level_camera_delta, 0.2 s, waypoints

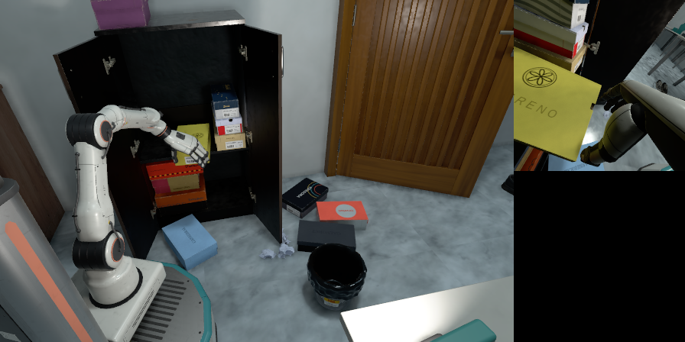R -362 783 1277, -6 98 21, 100 6 2, 120, tips 22 0 177, 30 150 176, 6 133 178, -18 133 173, -39 139 150. Base. Camera 1315, -3 56 83, 100 5 0

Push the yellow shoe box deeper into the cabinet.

R500500500500500500495t500500500i500489502r500499500l500497502
